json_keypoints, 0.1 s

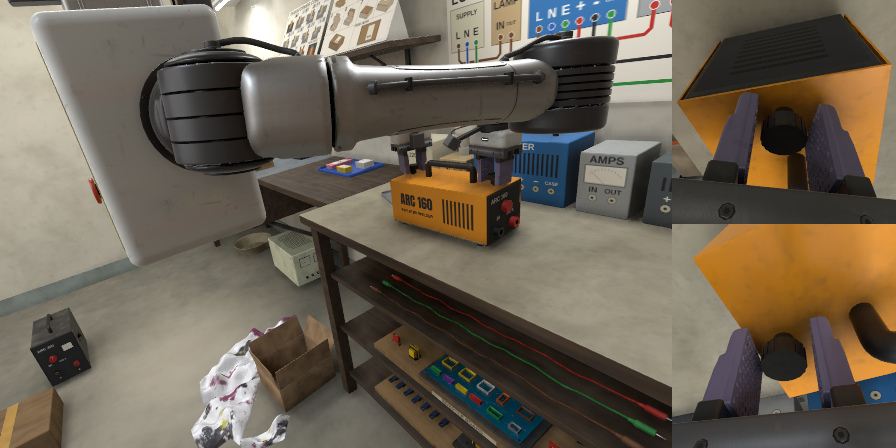R 612 -138 147, 0 0 -100, 15 99 0, 36. L 598 97 147, 0 0 -100, 95 -32 0, 36. Base. Camera -65 -604 395, 46 81 -37, 83 -54 -16
{"right": {"points": [611.6, -138.5, 267.0, 607.3, -166.0, 147.0, 615.8, -110.4, 147.1]}, "left": {"points": [598.6, 97.4, 267.5, 624.8, 87.8, 147.5, 571.8, 105.8, 147.5]}, "base": [0.0, 0.0, 0.000]}

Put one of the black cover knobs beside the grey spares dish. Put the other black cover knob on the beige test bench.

{"right": {"points": [611.6, -138.3, 267.3, 594.4, -160.2, 147.2, 629.2, -115.9, 147.4]}, "left": {"points": [597.7, 97.0, 268.5, 616.8, 75.9, 148.6, 579.6, 117.6, 148.4]}, "base": [0.0, 0.1, 0.000]}
